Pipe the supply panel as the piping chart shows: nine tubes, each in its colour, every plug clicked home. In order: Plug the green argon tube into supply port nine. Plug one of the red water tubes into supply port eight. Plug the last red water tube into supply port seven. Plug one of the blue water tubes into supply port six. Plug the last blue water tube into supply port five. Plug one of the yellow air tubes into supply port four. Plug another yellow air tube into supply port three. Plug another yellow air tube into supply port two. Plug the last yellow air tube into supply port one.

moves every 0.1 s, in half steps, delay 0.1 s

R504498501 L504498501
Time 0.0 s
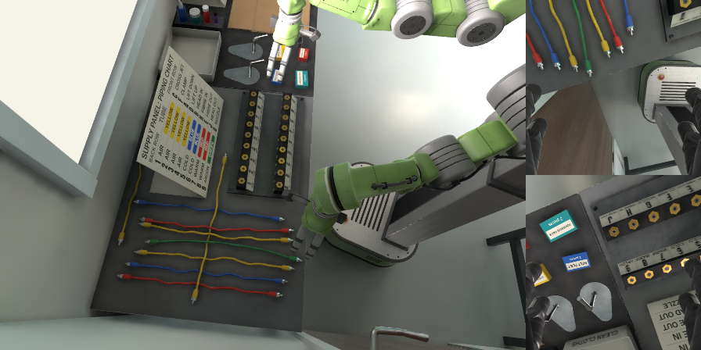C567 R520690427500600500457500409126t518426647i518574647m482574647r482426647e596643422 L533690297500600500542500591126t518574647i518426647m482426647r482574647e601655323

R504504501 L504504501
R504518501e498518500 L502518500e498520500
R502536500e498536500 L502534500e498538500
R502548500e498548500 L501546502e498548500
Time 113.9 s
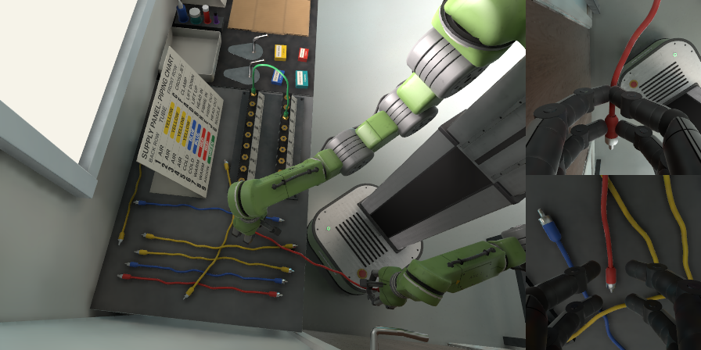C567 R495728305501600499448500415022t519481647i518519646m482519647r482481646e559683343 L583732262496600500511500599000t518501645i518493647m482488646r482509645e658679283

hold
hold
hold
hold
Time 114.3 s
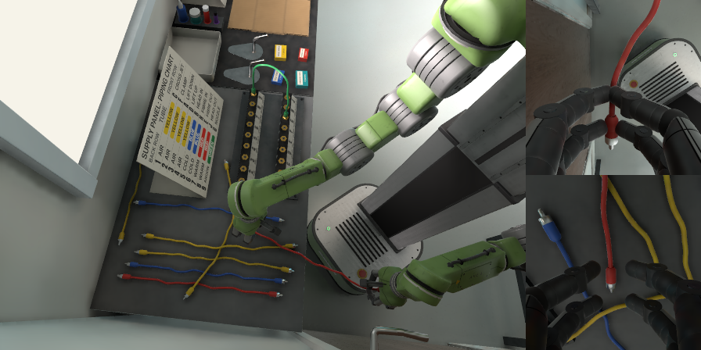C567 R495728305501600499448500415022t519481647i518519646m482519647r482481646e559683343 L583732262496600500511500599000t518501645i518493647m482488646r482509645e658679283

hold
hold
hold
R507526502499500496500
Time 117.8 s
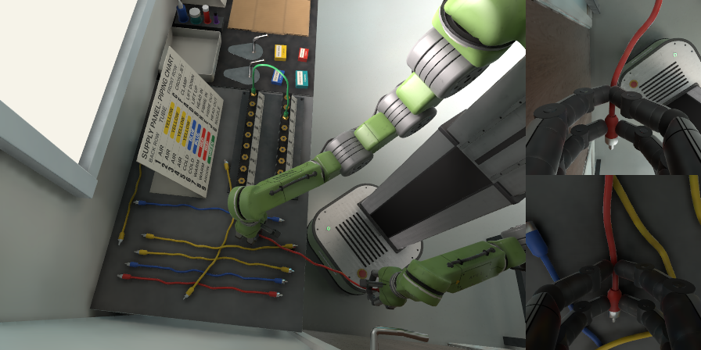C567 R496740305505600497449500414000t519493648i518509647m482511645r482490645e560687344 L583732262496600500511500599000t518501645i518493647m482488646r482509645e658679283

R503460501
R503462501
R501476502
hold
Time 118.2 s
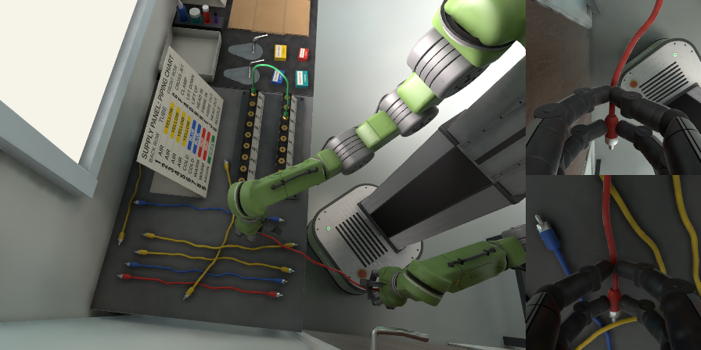C567 R497732305504600497449500414000t519493648i518509647m482511645r482490645e560684344 L583732262496600500511500599000t518501645i518493647m482488646r482509645e658679283

hold
hold
hold
hold
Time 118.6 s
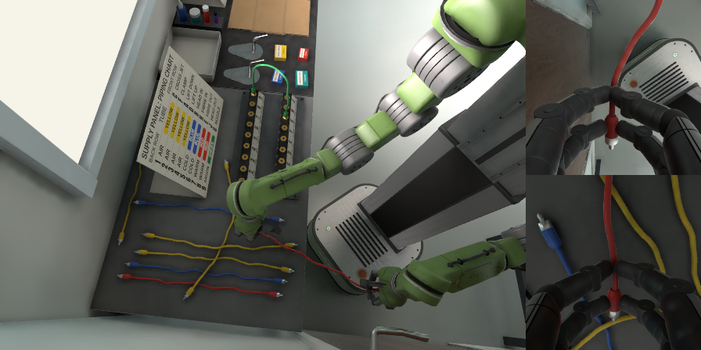C567 R496732305505600497449500414000t519493647i518509647m482511645r482490645e559684344 L583732262496600500511500599000t518501645i518493647m482488646r482509645e658679283

hold
hold
hold
R487496498491510499500 L481496500499498504500
R472492497484520497500 L460492501498494511500
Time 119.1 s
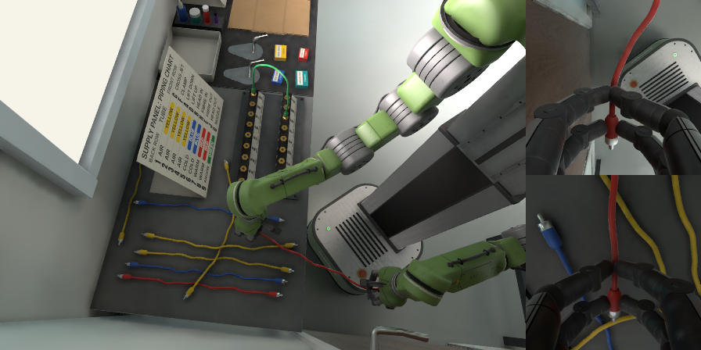C567 R496732305505600497448500414000t519493647i518508647m482511645r482490645e559684344 L582732262496600500510500599000t518501645i518493647m482488646r482509645e658679283

R460490499477526495500 L446486503496492514500
R453490499473528496500 L441484505495492516500
R455490498472528497500 L441482505496494520500
R457490498472528497500 L445484506497494522500
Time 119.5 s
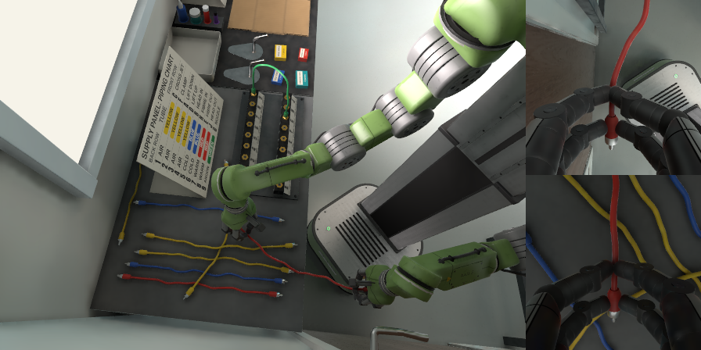C567 R487730304506598479433488427000t519494647i518508647m482511645r482490645e554682346 L570730262486599497505504600000t518501645i518493647m482488646r482509645e654681282

R461490498469528496500 L449484507497494522500
R465492497469528496500 L449486507498494524500
R470494493470526498500 L453486505498494526500
R472494493470526498500 L455488505501496527500
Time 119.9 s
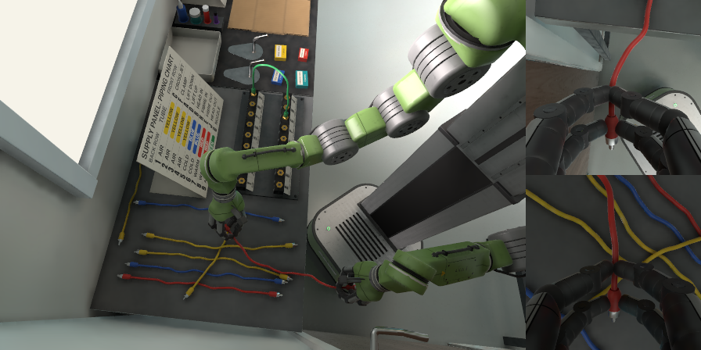C567 R479728302503591458419478446000t519494647i518508647m482511645r482490645e550682350 L559727263471595494500506600000t518501645i518493647m482488646r482509645e651683281

R478496491468526498500 L461492505501498527500
R481496487468526498500 L464496506502500531500
R484498484468526498500 L468500506503502533500
R487496479468526498500 L472502503504502537500
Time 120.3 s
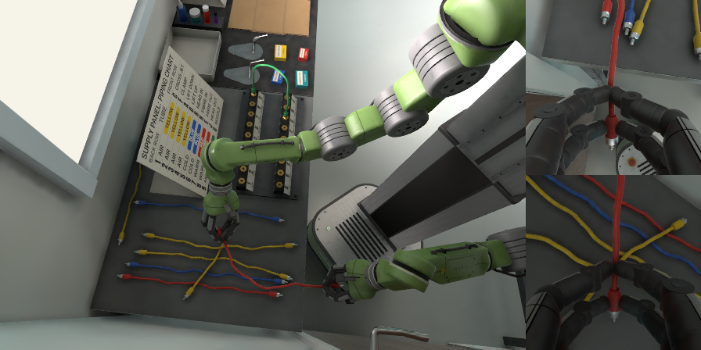C567 R473727299496579438410470468000t519494647i518508647m482511645r482490645e551684353 L549725264452588495497505600000t518501645i518493647m482488646r482509645e653685281

R494496475468526500500 L475504502505504539500
R497496472470526499500 L478508503505506540500
R500494468471526501500 L480510505505508540500
R503494465473526501500 L483512506505508540500
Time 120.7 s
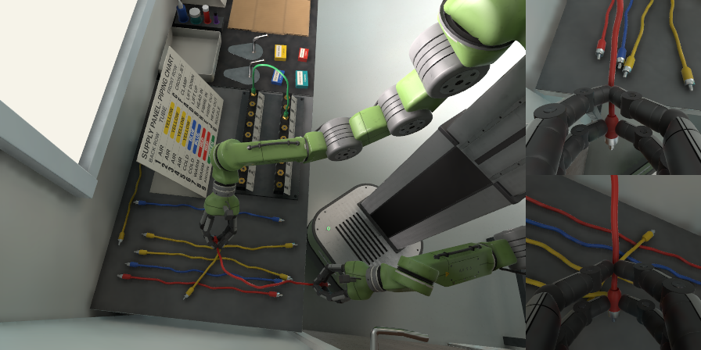C567 R471726293483564425406466492000t519494647i518508647m482511645r482490645e556688355 L543726265430572499500501600000t518501645i518493647m482488646r482509645e660689283

R507494464473526503500 L484512508506506542500
R509490463473526503500 L484512510506506542500
R514488461473528503500 L480510509505504540500
R518484460474530505500t500536474 L476508504505502539500
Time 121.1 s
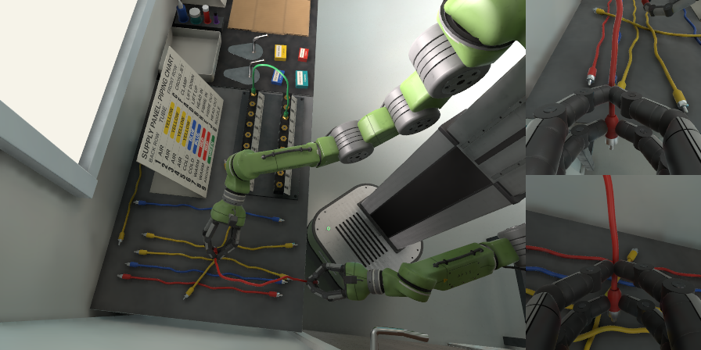C567 R472724285468548419407467517000t519494647i518508647m482511645r482490645e565693356 L538728267413549505505498600000t518501645i518493647m482488646r482509645e666692286

R528482465473530507500 L470504498506500536500
R537478471471530508500 L466498493507500533500
R548474480471530508500 L461490490506500530500
R559468488471528508500 L460482488506498525500
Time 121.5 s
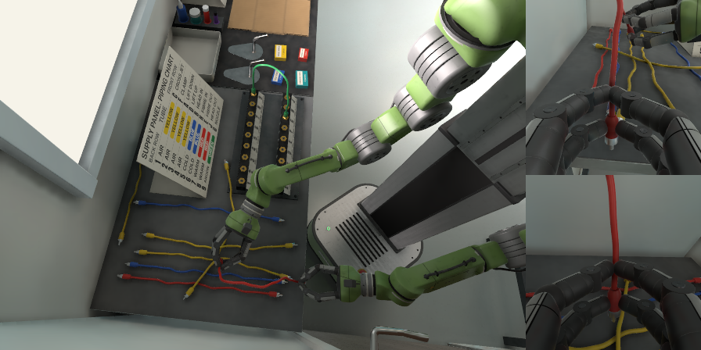C567 R477720278449531420415469543000t519494647i518508647m482511645r482490645e578697357 L531728266404526507506495600000t518501645i518493647m482488646r482509645e664697286

R572462501470526510500 L460476488508498523500
R585458514470526510500 L463472489507498521500
R594458529471524508500 L467472490506496519500
R601460542475522508500 L472474493506496517500
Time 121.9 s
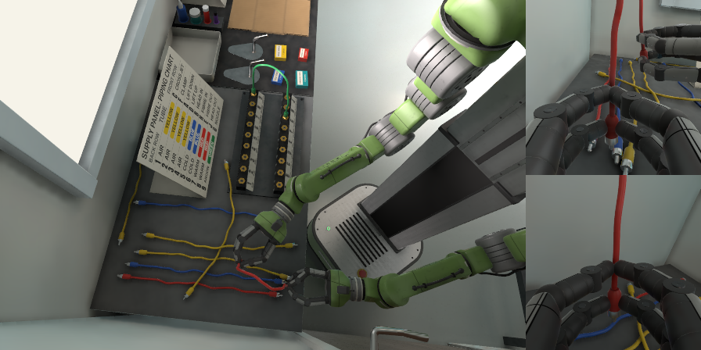C567 R492712280432512427427476564000t519494647i518508647m482511645r482490645e597698365 L522722263401509506505491599000t518501645i518493647m482488646r482509645e657702283

R601462550477520508500 L477474495505498515500
R601462550479516507500 L482474496504498513500
R601458544480514509500 L485474499506498511500
R602456539480512511500 L488470502506498511500
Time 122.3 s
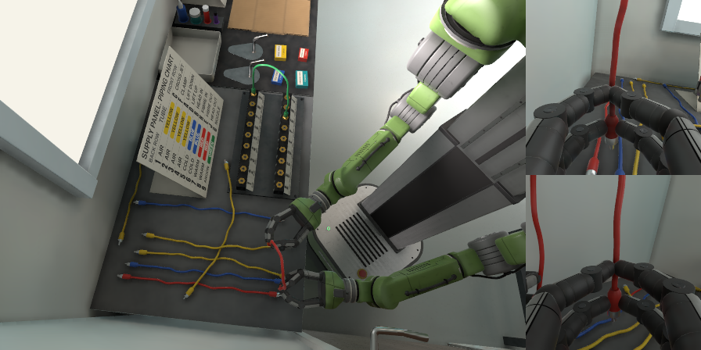C567 R512704291423499436437484576000t519495647i518508647m482511645r482490645e613694382 L517717262400499504504487599000t518501645i518493647m482488646r482509645e652703282

R602456539480510509500e476458603 L491466503504498513500
R599460543480508509500e440464603 L492462503504500513500e496498499
R582472544483506506500e419476586 L495466504504500511500e496496499
R560486539487506504500i500454461e414486559 L499472503503500509500
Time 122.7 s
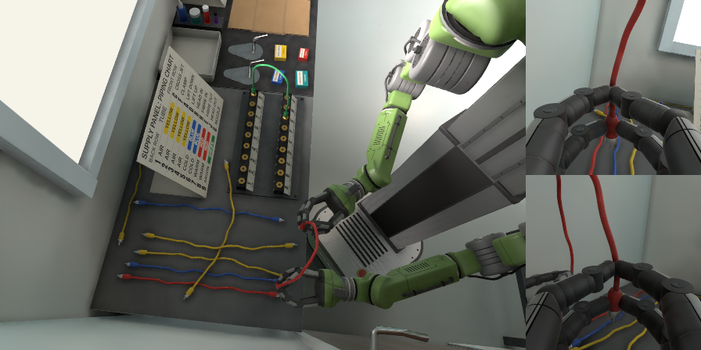C567 R533695300419487443444491582000t519496646i518507647m482511645r482490645e609685404 L515709262401490503505484599000t518501645i518493647m482488646r482509645e651704281

R533494523492504503500e441494526 L500484500
Re475502506
hold
L502498499
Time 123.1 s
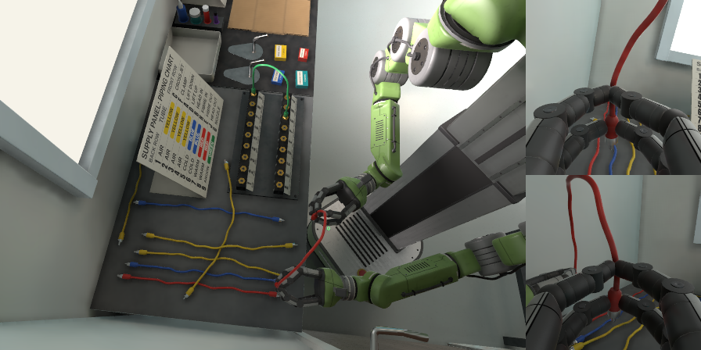C567 R538694305418483446446495584000t519496646i518507647m482511645r482490645e597683413 L515707263401487503506483598000t518501645i518493647m482488646r482509645e650704281

R502500499
hold
hold
L501498502
hold
